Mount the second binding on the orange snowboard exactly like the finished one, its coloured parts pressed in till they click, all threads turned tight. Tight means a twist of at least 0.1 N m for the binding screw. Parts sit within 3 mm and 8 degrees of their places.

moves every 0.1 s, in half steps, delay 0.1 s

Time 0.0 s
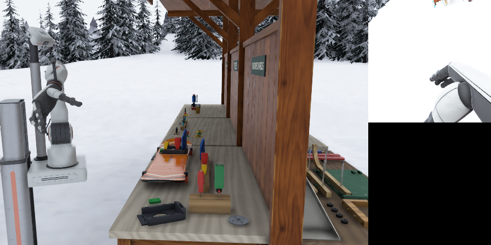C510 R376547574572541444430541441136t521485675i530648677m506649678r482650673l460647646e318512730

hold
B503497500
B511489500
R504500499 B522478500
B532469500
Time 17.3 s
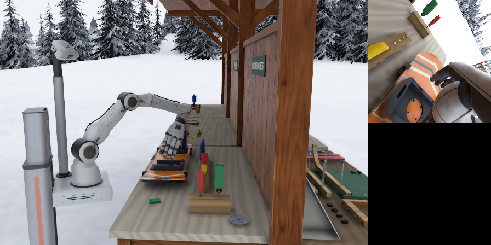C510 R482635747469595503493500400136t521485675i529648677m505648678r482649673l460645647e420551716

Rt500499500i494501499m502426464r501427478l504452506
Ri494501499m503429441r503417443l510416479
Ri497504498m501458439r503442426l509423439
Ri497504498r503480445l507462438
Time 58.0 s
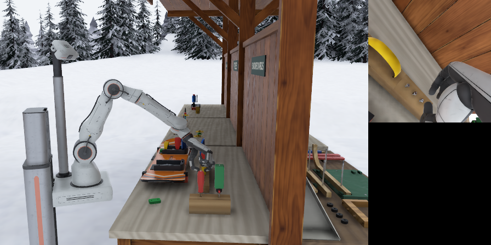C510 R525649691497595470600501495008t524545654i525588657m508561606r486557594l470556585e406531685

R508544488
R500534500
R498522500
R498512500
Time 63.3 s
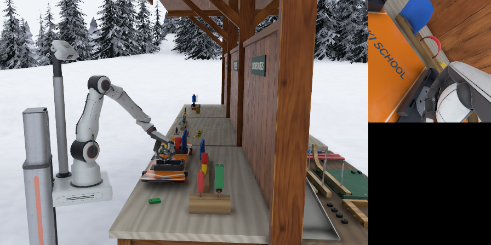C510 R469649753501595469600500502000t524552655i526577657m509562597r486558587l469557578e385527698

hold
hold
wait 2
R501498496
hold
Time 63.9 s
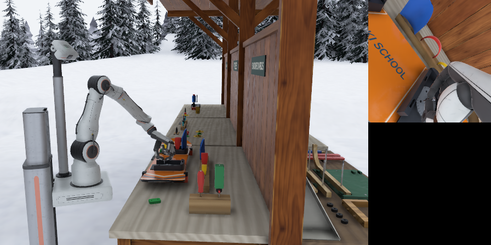C510 R470649752500595469600500502000t524552655i526577657m509562597r486558587l469557578e385527698

hold
hold
R500506500
R500514500
R500516500
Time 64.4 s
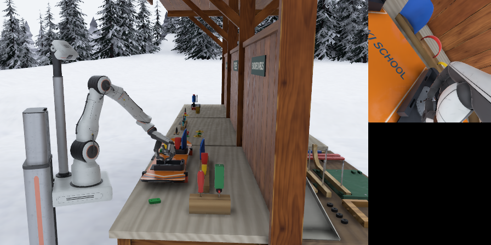C510 R470650752500595469600500502000t524552655i526577657m509562597r486558587l469557578e386527698

R500512498
R498510498
R497508496
R497504496
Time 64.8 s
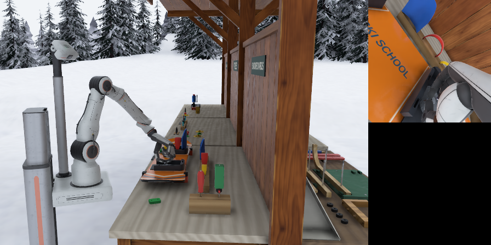C510 R470653753500595469600500502000t524552655i526577657m509562597r486558587l469557578e387528700

R497502496
hold
hold
hold
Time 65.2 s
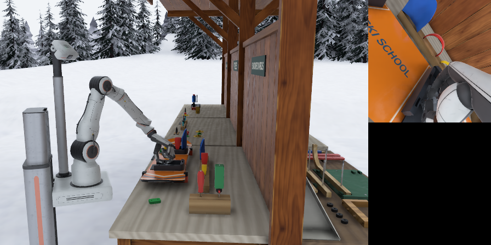C510 R469653752500595469600500502000t524552655i526577657m509562597r486558587l469557578e387528700

R500500498
hold
R500502498
R500502498
R500502498
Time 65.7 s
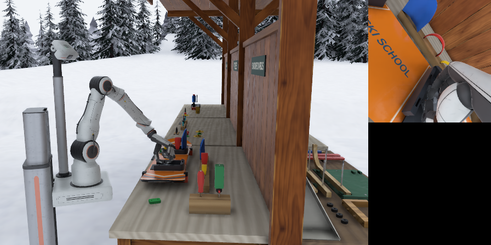C510 R469654752500595469600500502000t524552655i526577657m509562597r486558587l469557578e387528701

hold
R500500498
hold
Rt501504498r500501499
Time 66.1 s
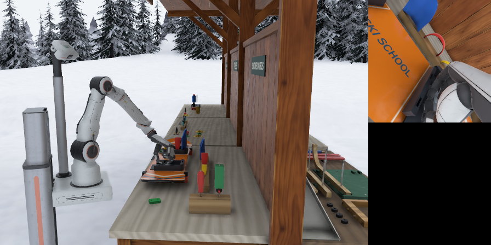C510 R470654753500595469600500502000t524552655i526577657m509562597r486558587l469557578e387528701

hold
hold
R499500496
R499500494
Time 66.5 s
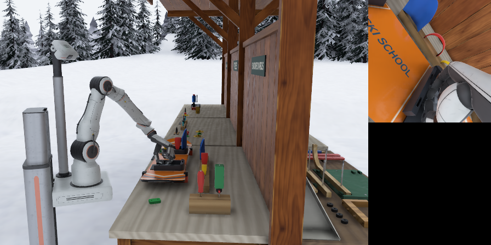C510 R469654753500595469600500502000t524552655i526577657m509562597r486558586l470557578e387528701

R498500492
hold
R501500496
R502500498
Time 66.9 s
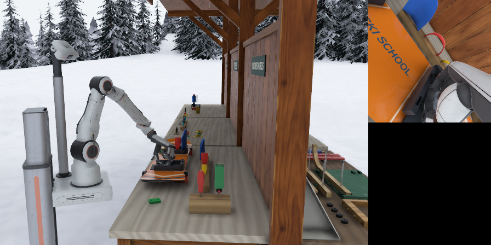C510 R469655752500595469600500502000t525552655i526577657m509562597r486558586l470557578e387528701

R502498500
R500498500
R498500502
hold
R496498499
hold
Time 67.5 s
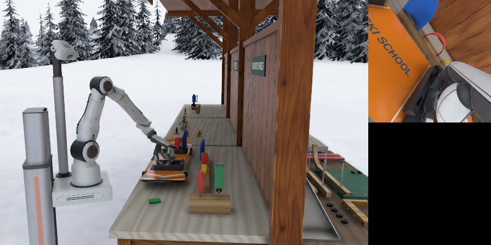C510 R469655752500595469600500502000t524552655i526577657m509562597r486558586l470557578e387528701

R497498496
R499500494
hold
R500498498
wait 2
Rt500502499i500499499
Rt500499500i500499500
Ri500501500
Rt500498500i500502500
Rt500497500i500503500
Rt500496500i499506500m500500501r500500501l500500501
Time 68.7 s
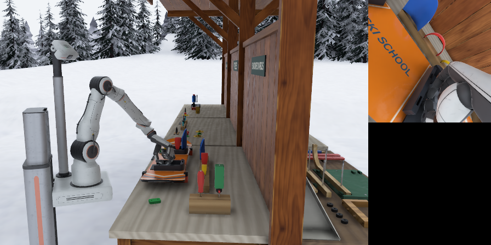C510 R469655752500595469600500502000t524551655i526579657m509562597r486558586l470557578e387528701

Rt500498500m500500503r500500503l500500502
Rm500498505
Rm499499505r500500503l500500502
Rm499500503r500500503l500500502
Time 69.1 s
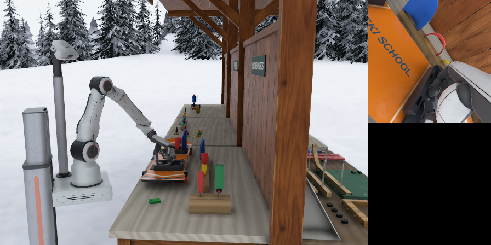C510 R469655752500595469600500502002t524549655i525584657m509561602r486558589l469557580e387528701

R499492496m499501503r500500503l500500502
R501480496m500501503r500500503l501500502
R501472496r500499502
R501472494r500499502l501499501
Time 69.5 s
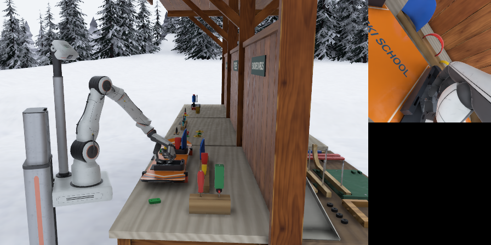C510 R469651752501595469600500502003t524549655i525585657m509562605r486558593l469557583e386528699

R500480492l500499501
R501490494l500499501
hold
Rl501500501
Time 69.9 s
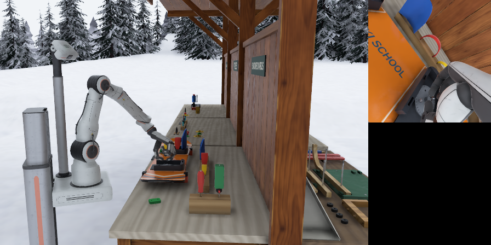C510 R470649751500595469600500502003t524549655i525585657m509562605r486557594l469556584e385527697

R500498498
R501498496502502500500t500495500i499505499
R505498493506504501500t500494500i499506499
R508498488512508500500
R509498482518512498500
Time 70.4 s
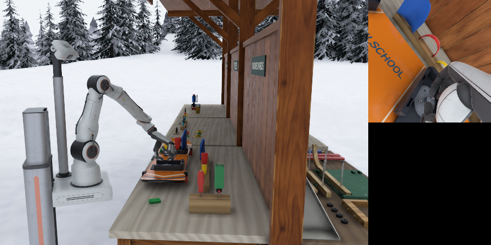C510 R471649750499596473600500498011t524544655i525590656m509562606r486557594l470556585e385526696

R510498480520514498500
R510498481520514498500
R509498484518512498500
R508498488514508499500
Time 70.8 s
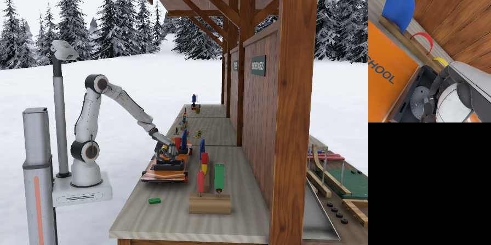C510 R473649748499599486599500489012t524543654i525591656m509562606r486557594l470556585e384525692

R504498491508506498500
R501498496
hold
hold
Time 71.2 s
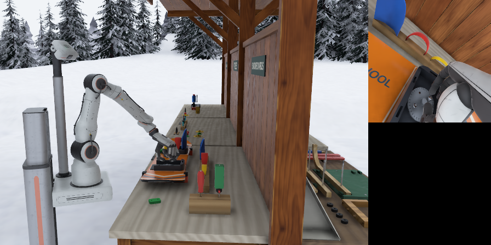C510 R474649747499600492599500486012t524543654i525591656m509562606r486557594l470556585e383525690

hold
R500512498
R498524498502500500500
R497526496
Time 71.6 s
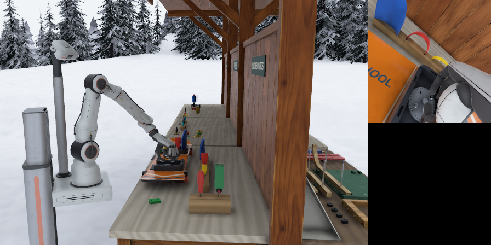C510 R473652747499600492599500486012t524543654i525591656m509562606r486557594l470556585e384525691

R499518496
R500510498
hold
hold
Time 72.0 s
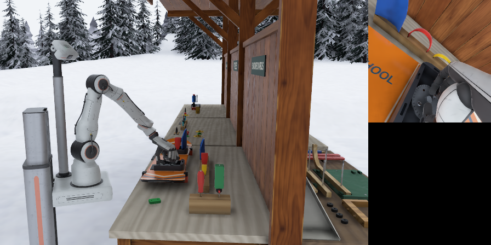C510 R473655747499600492599500486012t524543654i525591656m509562606r486557594l470556585e385526693

Rt500506500i500497500
Rt500508500i500495500
Rt500507500
Rt500503500i500495500
Rt500496500i501495500
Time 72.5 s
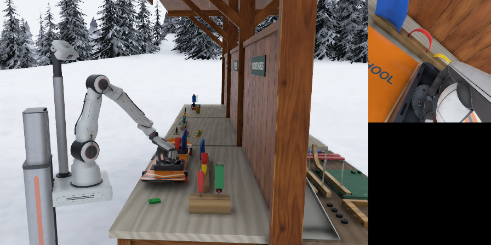C510 R473655747499600492599500486003t524550655i525587657m509562605r486557594l470556585e385526693

Ri501495500
Ri501495500
Rt501500500i500499500
Rt500505499i500497498m500500499r500500499l500500499
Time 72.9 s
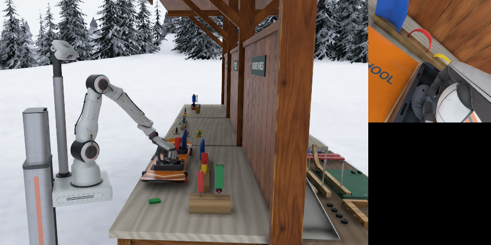C510 R473655747499600492599500486004t524546655i526582657m509562605r486557594l470556585e385526693

Rt501508497i501495496m500499495r500500496l500500496
Rt501509497i501493496l501500496
Rt501504498i501497498m500500495r500500496l501501496
Rt500503499i500498499m500500495r500500496l501501496
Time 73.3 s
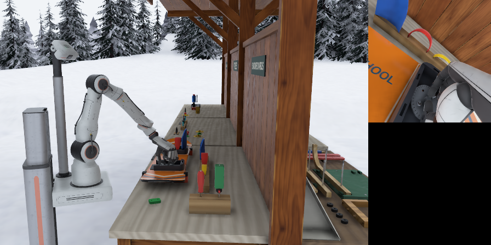C510 R473654747499600492599500486001t524549654i526581656m509561601r486557591l470556581e385526693

Ri500497499r500500496
Rt500504499i500496499m500500496r500501496l500501497
hold
Rt501503499i501497499m500501500r499502499l500501500
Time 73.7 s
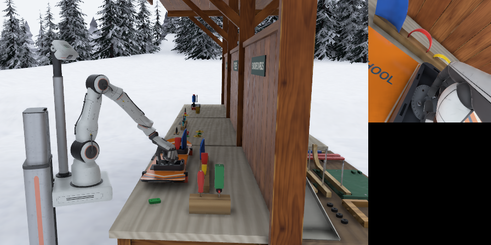C510 R473654747499600492599500486001t524549654i526581656m509562596r486557586l470557577e385526692

hold
R500498498500498500500
Ri500497499m500500501r500500501l501499501
R502498498500496500500
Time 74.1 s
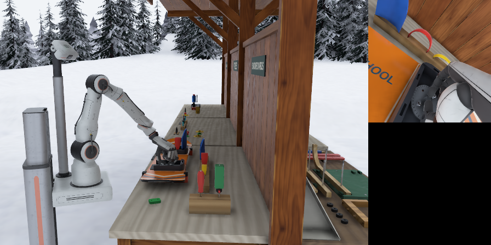C510 R473654747499600492599500486001t525549654i526581656m509562596r486559585l469558577e385526692

R502498498500494500500t500504499i500496499
R502500498t500505498r500501499
R500502498t500506498i501495498m500500499r500501498l500500499
Rt501507497i501494497m500501498l500501498
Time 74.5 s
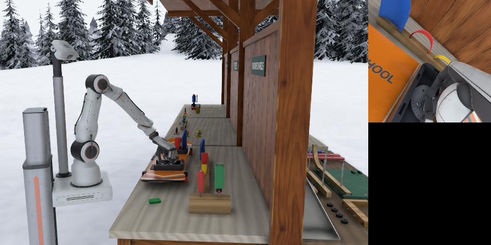C510 R474654747499600492599500489001t525549654i526581656m509562597r486559586l470557578e384525692

Rm500501497r500501497
Rt501508497i501493497m500501497l500501498
Rt501509497i501492497m500500497r499501497l500500498
hold
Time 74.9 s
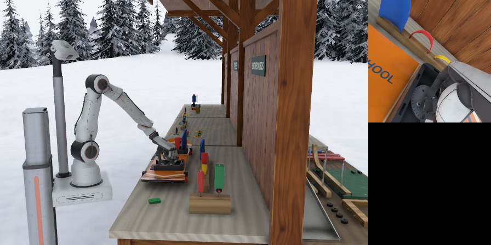C510 R474654747499600492599500489001t525549654i526581656m509563593r486560583l469558575e384525692

Rt501510496i502491496m500500497r499501497l501501498
R500498498500498500500
R500498498500496500500
R500498498500496500500t501509496i501492496m500501499r500501499l500500499
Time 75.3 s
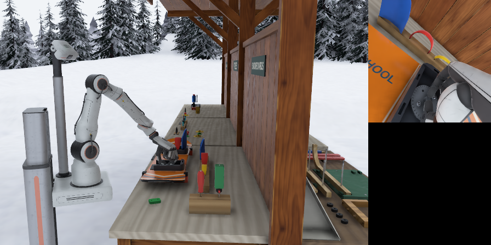C510 R474654747500600492600500491001t524549655i526581657m509563590r485560580l469559573e384525691

R500500498t501506497i501495497m500501499r500501499
R498502498t500504498i500496498
R498504498t501505498
Rt501506498i501495498
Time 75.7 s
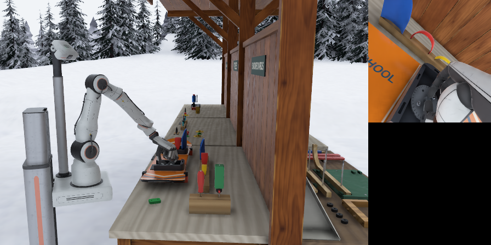C510 R474654747500600492600500492002t524549655i526581657m509564589r485561580l469559572e384525691

Rt501507497i501494497
Rt501508497i501493497
Rt501506498i501495498
Rt500503499i500498499
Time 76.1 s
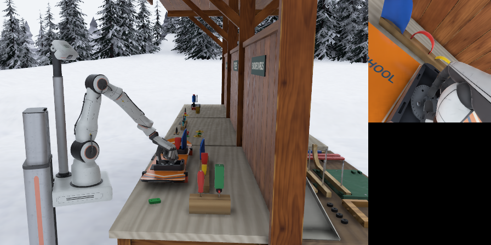C510 R474654747500600492600500492002t524549655i526581656m509564589r486561580l469559572e384525691

Rt500499500i500501500
hold
Rt500497500i500502500
Rt500497500i500503500
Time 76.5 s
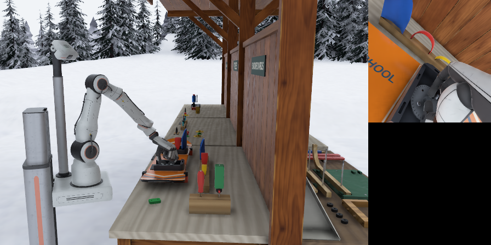C510 R474654747500600492600500492003t524549654i526581656m509564589r486561580l469559572e384525691

R500500498t500496500i499503500
R500498498t500499500
Ri499503500m500498506r500497504l501498503
Rt500501500i500502500m500497510r501496505l501496505
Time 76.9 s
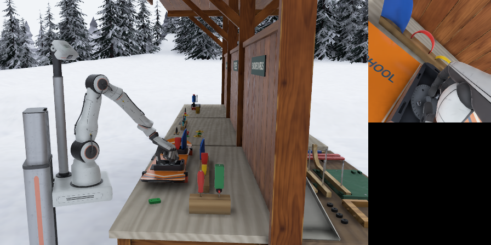C510 R474655747500600492600500492008t524545654i525585656m509564589r486561580l469559573e384525692

Rt500501500m500497511r500498509l501498508
Rm500500509r500499506l501499504
Rm500500503l501500502
R500498498m500500503r500500503l501500502
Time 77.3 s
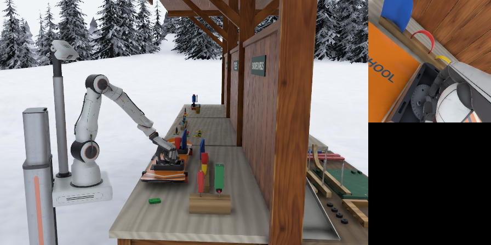C510 R474655747500600492600500492006t524546655i525587656m509561602r486558588l469556580e384525692

R500484498500498500500m499500503r500500503
R501466496498494500500r500500503l500500502
R505468495494490499500r500500503l500500503
R509484492489484498500m500501501
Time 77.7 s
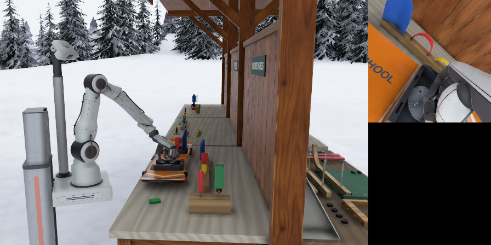C510 R474650746500600491600500495006t524546655i525587656m509561605r486557592l469556582e383525690

R510496490487482499500r500500502
R508498490488482500500
R509498492487480499500
R509498492489482498500
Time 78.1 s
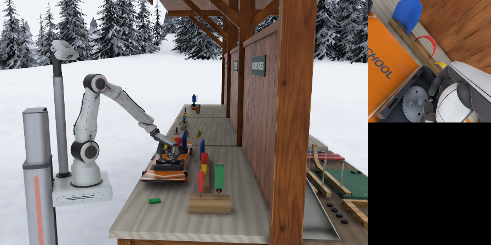C510 R476649744502598481600499509006t524546655i525587656m509562605r486557594l469556584e382525689

R508498490489482498500
R508498490489482498500
R506498491489482498500
R506496491492486500500
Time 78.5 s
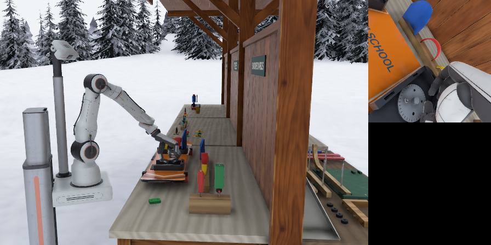C510 R479649742507596472597500524006t524546655i525587656m509562605r486557594l469556584e383525689

R503496495494492499500
R502498498
hold
hold
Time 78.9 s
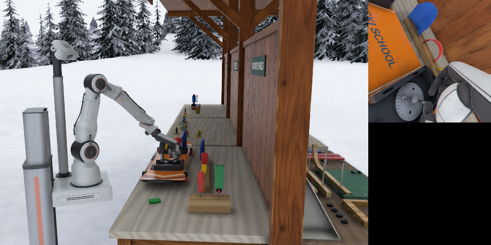C510 R479649741509595470596500528006t524546655i525587656m509562605r486557594l469556584e383525689

R499498496504506499500t500498500i499502500
R501498496506514499500t500496500i499504500
R503498495508520498500
R503500495510526498500t500498500i500502500
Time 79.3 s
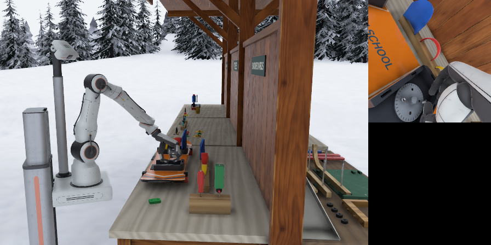C510 R480649741507596472598499521010t524544655i525590656m509562605r486557594l469556584e383525689

R503498493512530498500
R503498493509530496500
R501498494509530496500
R501500494509530496500
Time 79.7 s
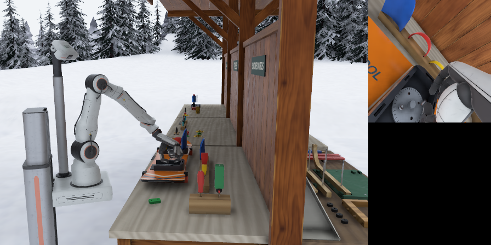C510 R480649740504598479600496499012t524543655i525591657m509562605r486557594l469556584e384525690

R503500493509528494500
R503500495507526494500
R501498496505522495500
R499498496504514497500
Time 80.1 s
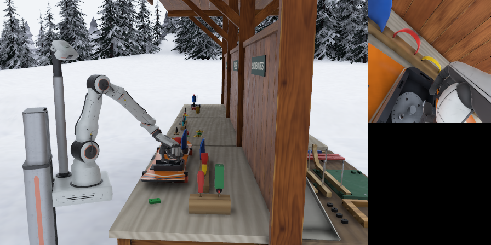C510 R481649740504599485597493478012t524543655i525591657m509562605r486557594l469556584e386526692

R499500496502506500500
hold
hold
hold
R497510496
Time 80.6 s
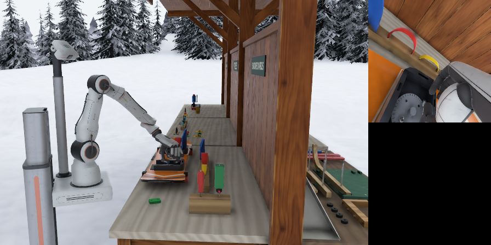C510 R481649739504599486596492473012t524543655i525591657m509562605r486557594l469556584e386526693

R497522496502500500500
R497524496
R499518496
R499514494
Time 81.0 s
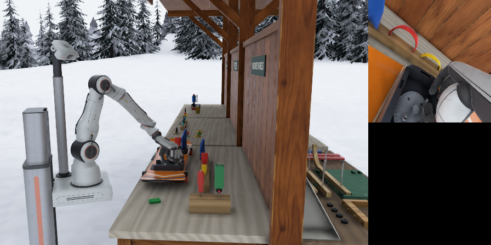C510 R481653739504599487596493473012t524543655i525590656m509562605r486557594l469556584e387527694

R499512496
R500508498
hold
hold
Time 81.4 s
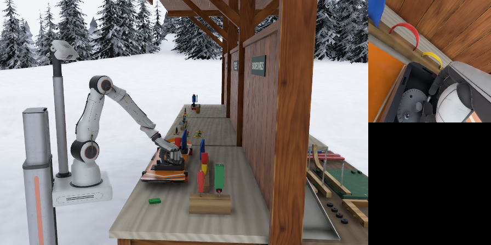C510 R480655739505599487596492473012t524543655i525590656m509562605r486557594l469556584e388527695

Ri499501501
Rt500503500i500498500
R501500496i500499500m500500499r500500499l501500500
Rt500505499i500497499m500500496r500500496l501500497
Ri500498499m500500495l501501496
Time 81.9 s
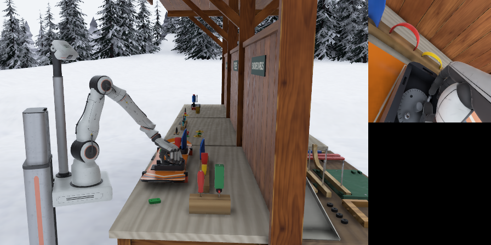C510 R481655739505599486596492473009t524545654i525589656m509562605r486557594l469556584e388527695

Rm500500495r500500496
Rt500502500i500499500m500500495r500500496l501501496
R502498498t500499501i500500501m500500505r500500504l500499504
Rt500502501i500497501
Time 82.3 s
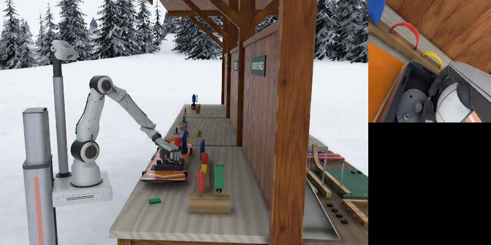C510 R481655739504599487596492473004t524548654i525586655m509562598r486557588l470557579e389527695

Rt500503500i500497501
R502500498t500504500i500496501
Rt500499500i500499500
Rt500501499i500498499m500500499r500500499l500500499
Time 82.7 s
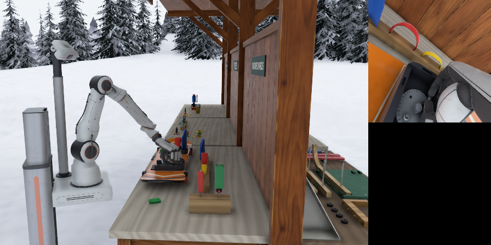C510 R481655739504599487596492473002t524549655i525584657m509562605r486557594l470556584e389527695

Rt501503498i501497497m500500496r500500496l501500496
Ri501497498m500500495
Rt501505498m500500495r500500496l501501496
R500498498m500500495r500500496l501501496
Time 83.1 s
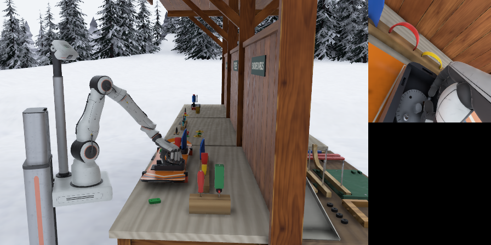C510 R481655739504599487596492473003t525549655i526584656m509562601r486557590l470556581e389527695

R498492500500500500500m500500496r500500496
R498486500t500504498i500497499m500500496r500501496l500501497
R496482501t500503499i500498499m500501497l500501498
R496478499m500501499r499502498
